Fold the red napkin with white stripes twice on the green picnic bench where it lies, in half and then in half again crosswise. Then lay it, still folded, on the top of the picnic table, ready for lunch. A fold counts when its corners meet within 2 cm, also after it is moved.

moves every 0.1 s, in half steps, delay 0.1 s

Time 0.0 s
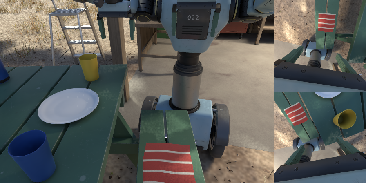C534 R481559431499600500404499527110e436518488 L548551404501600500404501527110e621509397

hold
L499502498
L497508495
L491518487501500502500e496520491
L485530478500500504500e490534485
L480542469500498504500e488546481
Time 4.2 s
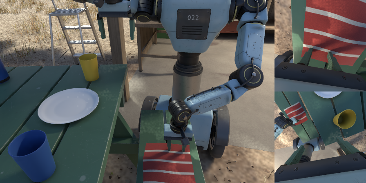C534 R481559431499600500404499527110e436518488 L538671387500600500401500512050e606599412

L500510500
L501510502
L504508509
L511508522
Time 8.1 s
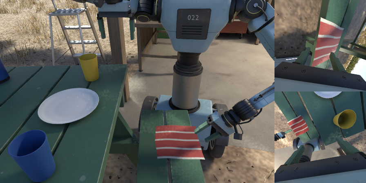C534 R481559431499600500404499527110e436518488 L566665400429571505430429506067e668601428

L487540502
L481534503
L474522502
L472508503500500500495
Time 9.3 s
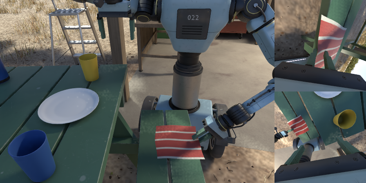C534 R481559431499600500404499527110e436518488 L561671400429571505430429506012e663605428

L502498499
L503498501500500496500
L496494502500500487500
L492488502499500476500
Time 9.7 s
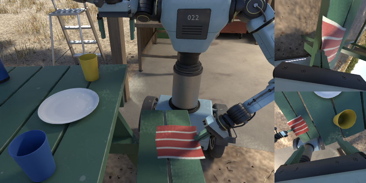C534 R481559431499600500404499527110e436518488 L562670400431572505428431505002e663604427

L491486500498500470500
L489486501497500468500
L487484500497500468500
L487484500497500466500
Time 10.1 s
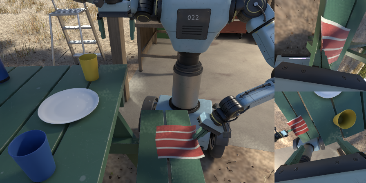C534 R481559431499600500404499527110e436518488 L560667401449586504415448506002e656604422

L483484502498502465500e441494462
L480486501498502465500
L479488502498500465500
L477488503498500465500
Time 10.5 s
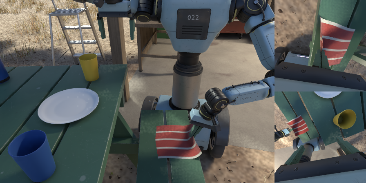C534 R481559431499600500404499527110e436518488 L556664401472596503404472508002e642603415

L471488501496500464500
L465490502496502464500
L457492503497502468500
L448494503498500470500
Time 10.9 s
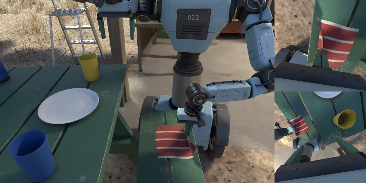C534 R481559431499600500404499527110e436518488 L549661401499600500400499509002e621601411

L442500504497502477500
L440504505498502483500
L442508504499502489500
L442510504
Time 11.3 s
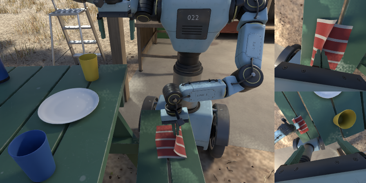C534 R481559431499600500404499527110e436518488 L537662402515599499402515510002e600598413

L445516502499502498500
L452520502498502496500
L461520502
L470518502499500498500
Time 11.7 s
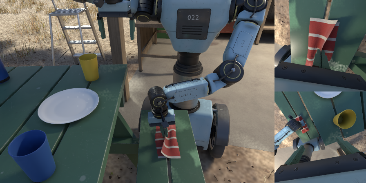C534 R481559431499600500404499527110e436518488 L525665402518598498402518511002e585595419

L483512502
hold
L500500500
hold
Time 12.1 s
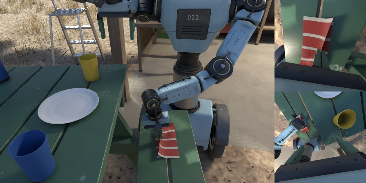C534 R481559431499600500404499527110e436518488 L522667402519598498402519511002e582594421

hold
hold
L500500500500500500512
hold
hold
